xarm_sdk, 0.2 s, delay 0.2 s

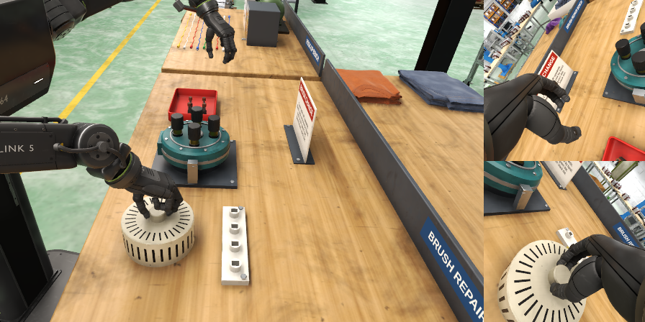R 508 -174 958, 0 0 -100, 82 58 0, 25, tips 12 20 104, 20 57 105, 5 58 105, -8 34 53, -18 33 48. L 499 330 1103, 0 0 -100, -93 38 0, 40, tips 13 -13 104, 20 -66 105, 5 -66 105, -9 -34 55, -18 -33 49. Base. Camera 731 -655 1435, -12 82 -56, 98 19 7
right.set_servo_cartesian([507.6, -174.2, 958.3, -179.8, -0.2, 125.3])
right.set_gripper_position(264)
right.move_thumb(12.4, 20.0, 104.0)
right.move_index(19.9, 56.9, 105.3)
right.move_middle(5.3, 58.4, 104.6)
right.move_ring(-8.5, 33.6, 53.1)
right.move_little(-17.6, 33.2, 47.7)
left.set_servo_cartesian([499.3, 329.6, 1103.3, 179.9, -0.2, -112.2])
left.set_gripper_position(425)
left.move_thumb(12.6, -13.0, 104.2)
left.move_index(20.2, -66.1, 105.3)
left.move_middle(4.9, -65.8, 105.4)
left.move_ring(-8.6, -34.1, 55.3)
left.move_little(-18.3, -33.3, 49.5)
base.move(0.0, 0.0, 0.0)

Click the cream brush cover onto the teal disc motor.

right.set_servo_cartesian([507.2, -174.4, 974.5, -179.8, -0.2, 125.3])
right.set_gripper_position(108)
right.move_thumb(14.3, 40.4, 98.1)
right.move_index(18.9, 45.9, 102.3)
right.move_middle(5.1, 50.1, 101.9)
right.move_ring(-8.4, 33.7, 50.1)
right.move_little(-17.8, 33.8, 44.8)
left.set_servo_cartesian([499.2, 330.4, 1102.8, 179.8, -0.1, -112.2])
left.set_gripper_position(424)
left.move_thumb(12.4, -12.9, 104.2)
left.move_index(19.4, -66.6, 105.1)
left.move_middle(4.9, -65.9, 105.4)
left.move_ring(-8.7, -34.2, 55.4)
left.move_little(-17.9, -33.4, 49.0)
